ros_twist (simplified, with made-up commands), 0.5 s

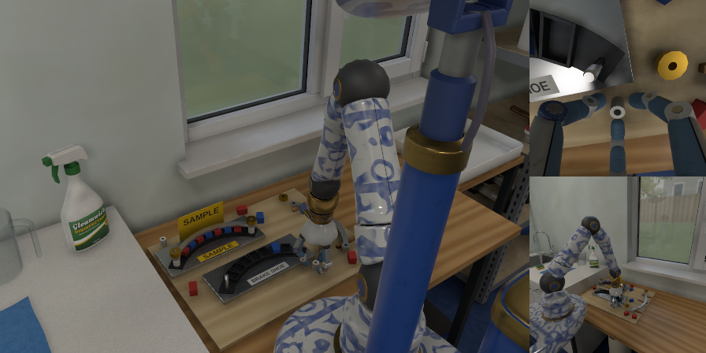R 394 -138 34, 0 1 -100, -65 -76 -1, 32, tips 0 -24 146, 21 12 147, -21 12 147. Base. Camera -281 491 905, 69 -47 -55, -56 -83 1

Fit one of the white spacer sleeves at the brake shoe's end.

twist: {linear: {x: 0.001, y: 0.000, z: 0.000}, angular: {x: 0.00, y: 0.00, z: 0.00}}
gripper: {position: 0.020}
thumb: {thumb_x: 0.000, thumb_y: 0.015, thumb_z: 0.000}
index: {index_x: -0.012, index_y: -0.006, index_z: 0.000}
middle: {middle_x: 0.011, middle_y: -0.008, middle_z: 0.000}
cmd_vel: {linear: {x: 0.000, y: 0.000}, angular: {z: 0.000}}
